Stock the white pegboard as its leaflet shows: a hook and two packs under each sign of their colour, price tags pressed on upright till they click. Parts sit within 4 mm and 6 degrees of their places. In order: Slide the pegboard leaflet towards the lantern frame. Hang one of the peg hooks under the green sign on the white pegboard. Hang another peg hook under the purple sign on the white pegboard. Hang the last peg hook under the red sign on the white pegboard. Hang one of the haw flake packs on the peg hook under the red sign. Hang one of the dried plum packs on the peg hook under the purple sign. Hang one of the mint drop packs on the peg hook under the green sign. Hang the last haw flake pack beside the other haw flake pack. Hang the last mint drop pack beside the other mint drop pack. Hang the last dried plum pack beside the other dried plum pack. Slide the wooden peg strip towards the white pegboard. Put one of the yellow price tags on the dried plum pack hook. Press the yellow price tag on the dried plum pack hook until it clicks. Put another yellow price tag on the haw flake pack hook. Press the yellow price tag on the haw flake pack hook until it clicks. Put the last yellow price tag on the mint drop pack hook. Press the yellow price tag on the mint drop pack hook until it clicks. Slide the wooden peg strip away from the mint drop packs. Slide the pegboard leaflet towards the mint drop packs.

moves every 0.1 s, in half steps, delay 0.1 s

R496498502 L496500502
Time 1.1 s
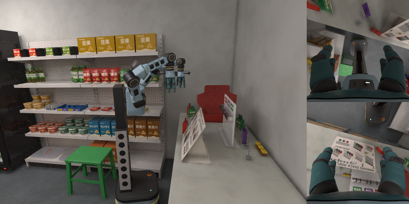C515 R529563571500600500492500600112t519434631i519566631m481566631r481434631e462540552 L564575673500600500508500400112t519566631i519434631m481434631r481566631e503538716

B500497499
B500490497
R498500500 L498498500 B501480495
B501470492
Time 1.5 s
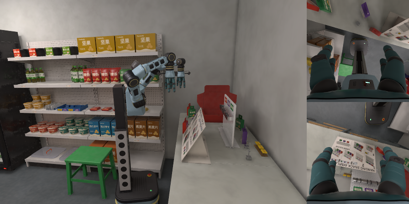C515 R529563570500600500492500600112t519434631i519566631m481566631r481434631e462540551 L564575672500600500508500400112t519566631i519434631m481434631r481566631e503538714

B502461489
B502454487
B502447485
B501443484
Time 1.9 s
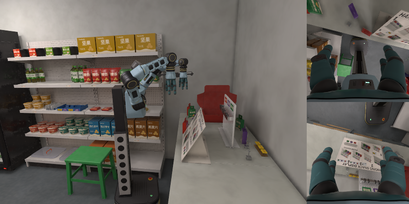C515 R528563549500600500496500600112t519434631i519566631m481566631r481434631e461540536 L567575649500600500504500400112t519566631i519434631m481434631r481566631e507538697

B501440484
B502440483
B502441483
B502444484
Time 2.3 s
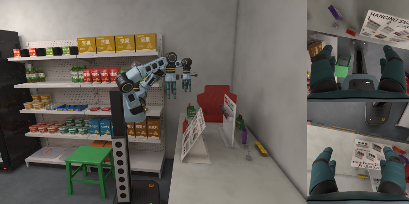C515 R525563520500600500501500600112t519434631i519566631m481566631r481434631e457540511 L569575619500600500499500400112t519566631i519434631m481434631r481566631e511538670

B501448486
B501454488
B501462490
B502472492
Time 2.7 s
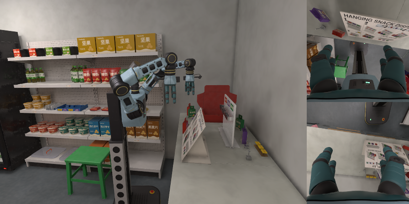C515 R522564496500600500504500600112t519434631i519566631m481566631r481434631e453540489 L569575593500600500496500400112t519566631i519434631m481434631r481566631e514538646

B501482494
B500491497
B501493499
B503488497
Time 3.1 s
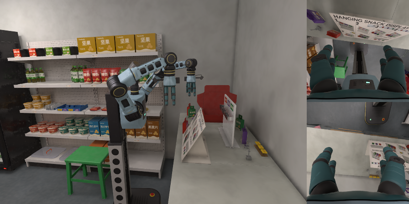C515 R521564489500600500506500600112t519434631i519566631m481566631r481434631e452540481 L570575585500600500494500400112t519566631i519434631m481434631r481566631e514538637

B504478494
B505468491
B507458489
B509451487
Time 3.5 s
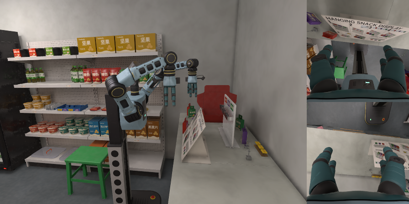C515 R520563478500600500508500600112t519434631i519566631m481566631r481434631e451540472 L571575574500600500492500400112t519566631i519434631m481434631r481566631e516538627

B509446485
B509443484
B510441484
B510440484
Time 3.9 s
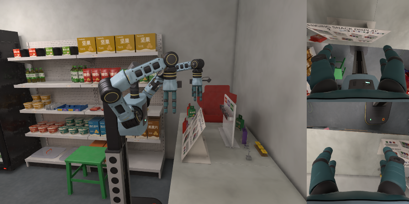C515 R518563452500600500512500599112t519434631i519566631m481566631r481434631e449540450 L572575545500600500488500401112t519566631i519434631m481434631r481566631e520538602

B510442484
B509446485
B508452487
B507458489
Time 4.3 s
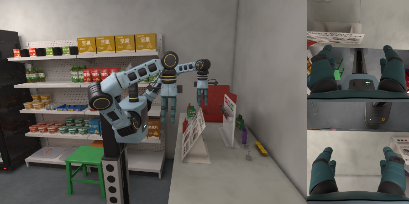C515 R514564424500600500516500599112t519434631i519566631m481566631r481434631e445540426 L573575515500600500483500401112t519566631i519434631m481434631r481566631e523538575

B506467491
B504476494
B502487496
hold
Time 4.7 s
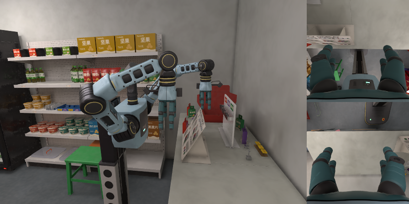C515 R512564410500600500519500598112t519434631i519566631m481566631r481434631e442540412 L573575500500600500481500402112t519566631i519434631m481434631r481566631e525537559

hold
hold
hold
hold
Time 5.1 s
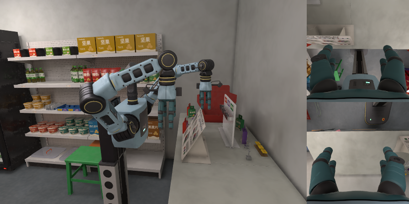C515 R512563412500600500519500598112t519434631i519566631m481566631r481434631e442540411 L573575501500600500481500402112t519566631i519434631m481434631r481566631e525538558

L515492516502494499500t500495500i500505500m500505500r500495500
L534486544502486499500t500488500i500512500m500512500r500488500
L555482580504474499500t500488500i500512500m500512500r500488500
L565486606506464498500t500489500i500511500m500511500r500489500
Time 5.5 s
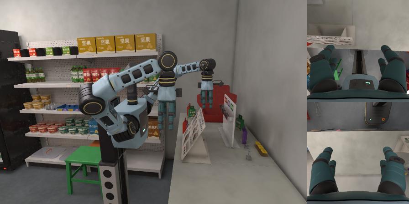C515 R511564410500600500519500598112t519434631i519566631m481566631r481434631e442540411 L576573503500600501486501401101t519558631i519441632m481441632r481559631e526538558

L568494624508452500500t500489500i500511500m500511500r500489500
L563502636511442501500t500489500i500511500m500511500r500489500e529520550
L555514644511434501500t500489500i500511500m500511500r500489500e529522562
L547524651513430502500t500489500i500511500m500511500r500489500e527526571
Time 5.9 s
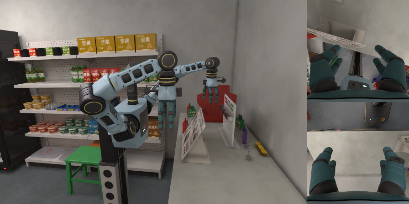C515 R512563411500600500519500598112t519434631i519566631m481566631r481434631e442540411 L586572521499600504509504400078t519546631i519452631m481452631r481548631e529540564

L537536654514426504500t500489500i500511500m500511500r500489500e520526573
L529544654514424506500t500489500i500511500m500511500r500489500e517526572
L522552652512422507500t500488500i500512500m500512500r500488500e514532575
L515556650512420507500t500495500i500512500m500512500r500488500
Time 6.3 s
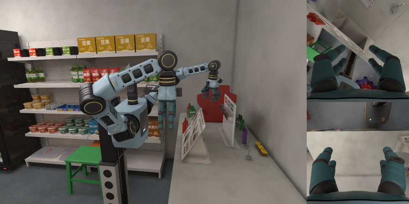C515 R512563411500600500519500598112t519434631i519566631m481566631r481434631e442540411 L595579549492599510554512416049t519531631i519466632m481466632r481534631e533544576

L510562647511422509500t500494500i500506500m500506500r500494500e511542574
L503564645511422509500i500506500m500506500r500494500e511544572
L501564635507430510500t500492498i500510497m500510497r500490497e509548566
L499560623507438508500t500498499i500502499m500502499r500498499e507546558
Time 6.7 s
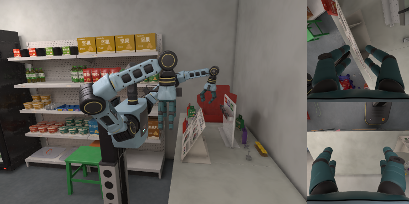C515 R512563411500600500519500598112t519434631i519566631m481566631r481434631e442540411 L597589573483598510584520449033t519524631i519475632m481475632r481525632e535551589

L497552601505450509500i500501500m500501500r500499500
L495542581504462507500t500502501i500498501m500498501r500502501
L494530556504474505500
L496520537502484501500i500499500m500499500
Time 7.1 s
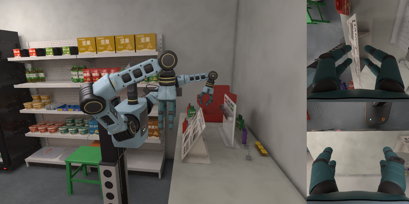C515 R512563411500600500519500598112t519434631i519566631m481566631r481434631e442540411 L597598590475597506594525476029t519523631i519477631m481477631r481523631e536558598

L496510520
hold
hold
hold
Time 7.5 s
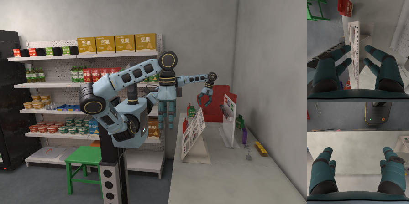C515 R512563411500600500519500598112t519434631i519566631m481566631r481434631e442540411 L597600594475597505595526481030t519523631i519477631m481477631r481523631e535559600

hold
L498500499500498500500
hold
hold
L498498501
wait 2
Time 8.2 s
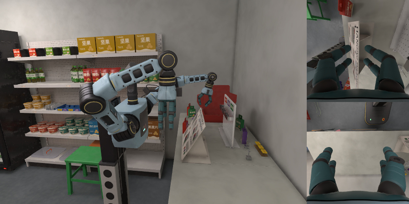C515 R512563411500600500519500598112t519434631i519566631m481566631r481434631e442540411 L597600594475597505595526482030t519523631i519477631m481477631r481523631e536559600

hold
hold
hold
L494498500
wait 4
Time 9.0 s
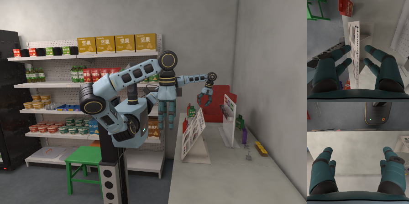C515 R512563411500600500519500598112t519434631i519566631m481566631r481434631e442540411 L596600594475597505595526481030t519523631i519477631m481477631r481523631e535559601

L493526506500502500500
L486552510e491524534
L481570512
L480568510
L483552507
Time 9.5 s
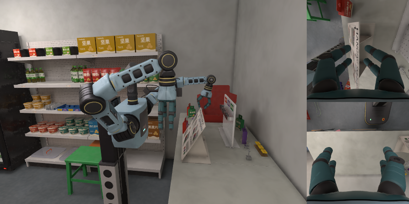C515 R512563411500600500519500598112t519434631i519566631m481566631r481434631e442540411 L595605595474597506595526481030t519523631i519477631m481477631r481523631e534562605

L488536503
hold
hold
hold
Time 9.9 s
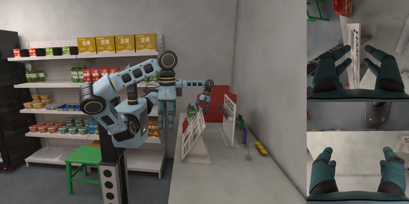C515 R512563411500600500519500598112t519434631i519566631m481566631r481434631e442540411 L593614596475597505595526481030t519523631i519477631m481477631r481523631e532564609

hold
Lt500495500i500505500m500505500r500495500
hold
Lt500495500r500495500
Lt500495500i500505500m500505500r500495500
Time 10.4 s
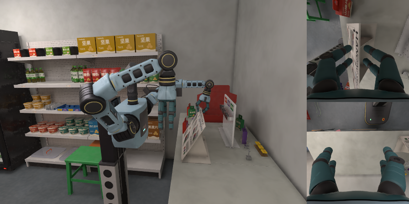C515 R512563411500600500519500598112t519434631i519566631m481566631r481434631e442540411 L593614596475597505595526481024t519520631i519480631m481480631r481520631e532564609

Lt500495500i500505500m500505500r500495500
Lt500495500r500495500
Lt500495500i500505500m500505500r500495500
Lt500495500i500505500m500505500r500495500
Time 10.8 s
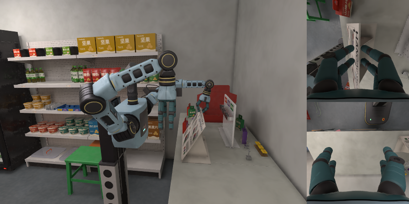C515 R512563411500600500519500598112t519434631i519566631m481566631r481434631e442540411 L593614596475597505595526481013t519514631i519485631m481485631r481514631e532564609

Lt500494500i500505500m500505500r500495500
Lt500494500i500505500m500505500r500495500
Lt500495500i500505500m500505500r500495500
Lt500500499i500502500m500505500r500495500
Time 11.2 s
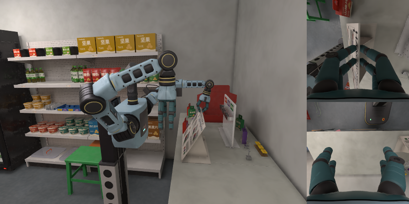C515 R512563411500600500519500598112t519434631i519566631m481566631r481434631e442540411 L593614596475597505595526481002t519508632i519490631m481490631r481509631e532564609

Lt500496498i500504498m500504498r500496498
Lt500492496i500510495m500509495r500490495
Lt500488494i500515492m500515492r500485491
Li500516492m500515492r500484491
L498498499t500489495r500485492
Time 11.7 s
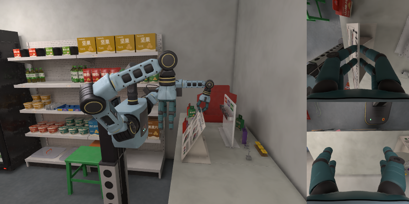C515 R512563411500600500519500598112t519434631i519566631m481566631r481434631e442540411 L593614596474597505595526481000t519506631i519492631m481492630r481507631e532564609

L496498493i500515493
L494498485
L493498475
L490498467
L489498457
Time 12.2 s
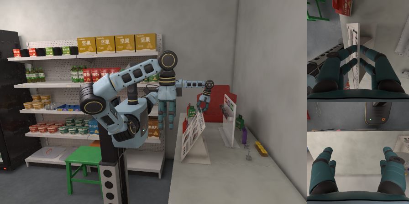C515 R512563411500600500519500598112t519434631i519566631m481566631r481434631e442540411 L593614594474597505595526481000t519506631i519492631m481492630r481507631e532564609

L488498447
L486498439
L485498436
L484498434
